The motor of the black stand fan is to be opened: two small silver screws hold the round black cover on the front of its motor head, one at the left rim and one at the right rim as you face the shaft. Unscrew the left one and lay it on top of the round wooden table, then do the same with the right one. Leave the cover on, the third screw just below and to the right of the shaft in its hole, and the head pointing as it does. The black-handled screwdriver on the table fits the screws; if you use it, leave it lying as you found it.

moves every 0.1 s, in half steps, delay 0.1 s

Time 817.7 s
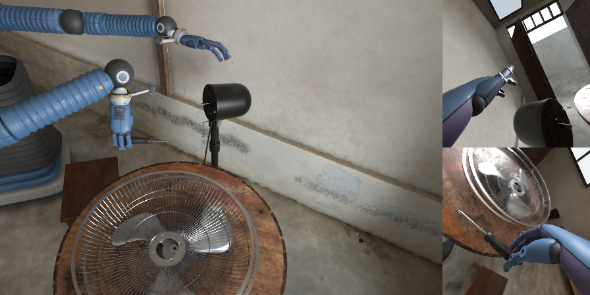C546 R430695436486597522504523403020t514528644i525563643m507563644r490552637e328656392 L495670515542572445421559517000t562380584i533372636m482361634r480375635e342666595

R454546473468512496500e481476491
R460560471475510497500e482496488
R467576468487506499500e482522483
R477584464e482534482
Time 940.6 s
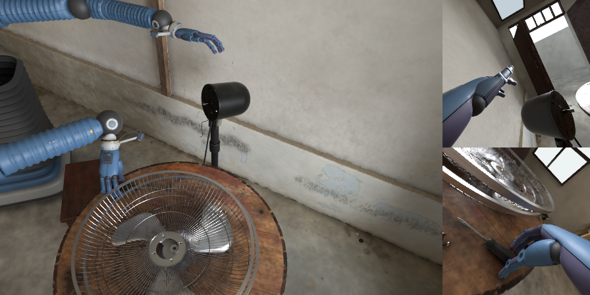C546 R423733416503600500495500400045t515511644i523571642m506571642r490572637e313675380 L489670529543572446421559517000t562380584i533372636m482361634r480375635e343661624

hold
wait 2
Rt500503500i500498501m500496500r500497500
Rt500504500i500496500m500495500r500495500
Rt500505500i500496500m500495500
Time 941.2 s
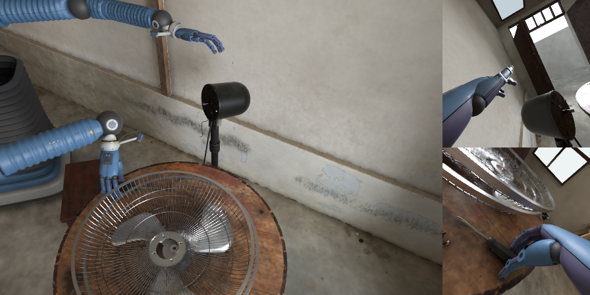C546 R422733416503600500495500400044t515512644i523571642m506570642r490571637e313675380 L489670529543572446421559517000t562380584i533372636m482361634r480375635e343661624

Rt500505500i500495500m500495500r500495500
Rt500505500i500496500m500495500r500495500
Rt500505500i500495500m500495500
Rt500505500i500495500m500495500r500495500
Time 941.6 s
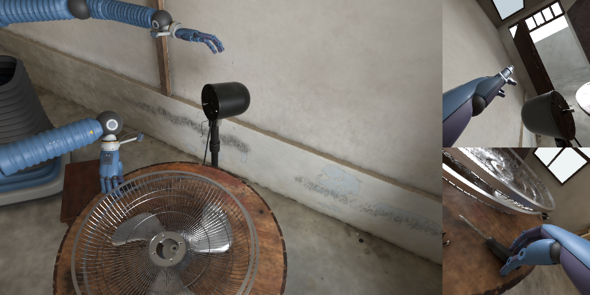C546 R422733416503600500495500400031t515518644i523565642m506564642r490565637e313675380 L489670529543572446421559517000t562380584i533372636m482361634r480375635e343661624

Rt500505500i500495500m500498500r500495500
Rt500501500i500499500r500495500
Rt500511500i500496498m500497498r500499500
Rt501522500i499490496m500494497r500498499
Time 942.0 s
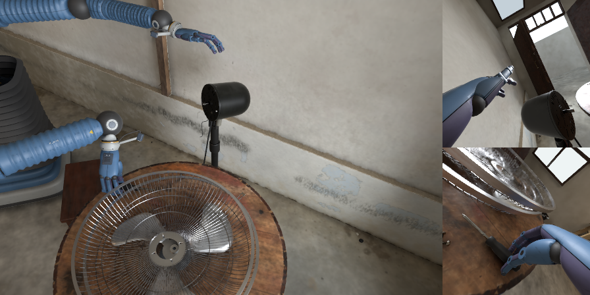C546 R422733416503600500495500400026t515520644i523562643m506561643r490560638e313675380 L489670529543572446421559517000t562380584i533372636m482361634r480375635e343661624

Rt501530498i498486494m500492496r500497499
hold
Rt501528498i498486495m500491497r500496499
hold
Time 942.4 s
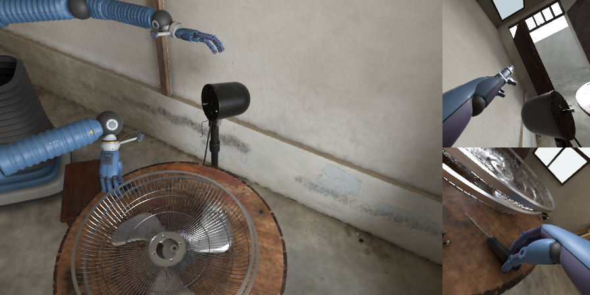C546 R422733416503600500495500400023t515523645i522561642m506560642r490560637e313675380 L489670529543572446421559517000t562380584i533372636m482361634r480375635e343661624

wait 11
R500498500
hold
hold
hold
R498492505500496500500
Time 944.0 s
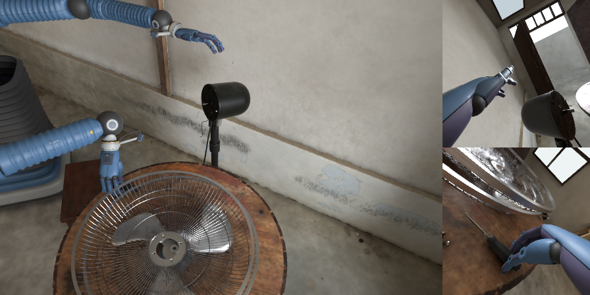C546 R423733416503600500495500400022t515523645i522561642m506560642r489560637e313675381 L489670529543572446421559517000t562380584i533372636m482361634r480375635e343661624

R495486509500490500500
R492472516500484500500
R489454522501482502500 L494494502
R497430529504484509500e516486508
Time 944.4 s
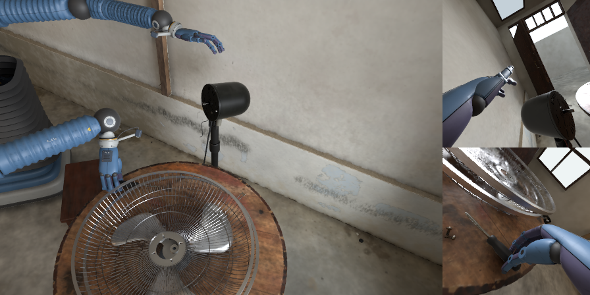C546 R422730418502600500504500400022t515523645i523561642m506560642r489560637e312675380 L489670529543572446421559517000t562380584i533372636m482361634r480375635e343661624

R508412536505484517500e540480523
R526404543504478520500
R539410547503472518500t500527498m500492497r500495498
R545412546503468518500 L494494500
